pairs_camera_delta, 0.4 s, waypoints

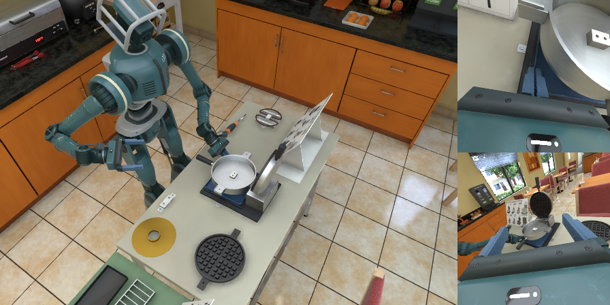R -344 7 1347, 99 -3 13, 10 81 -58, 110. L 10 43 1749, 63 74 22, -52 62 -59, 2. Base. Camera 1358, 1 -68 -74

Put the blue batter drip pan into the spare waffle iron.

R: position x=+0 y=+0 z=+0 | L: position x=+13 y=+7 z=-3 rotation rx=+0.4 ry=+0.4 rz=-0.4 grip=-2
